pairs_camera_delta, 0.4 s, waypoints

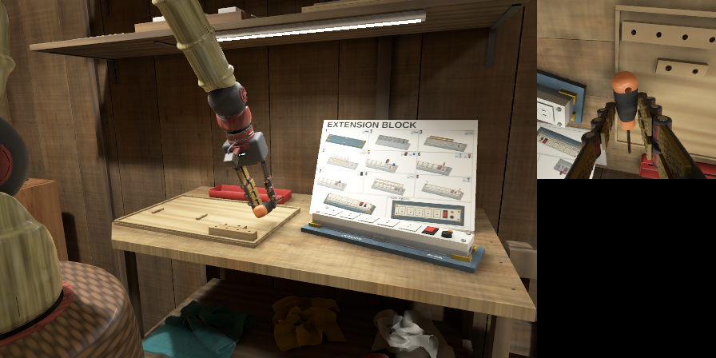R -11 56 925, 29 84 46, -92 12 36, 32. Base. Camera 1130, -2 -98 -21

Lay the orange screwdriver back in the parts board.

position x=+2 y=+25 z=+25 rotation rx=+4.7 ry=+4.5 rz=+9.2 grip=-32 | base forward=+0 left=+0 turn_left=+0.0
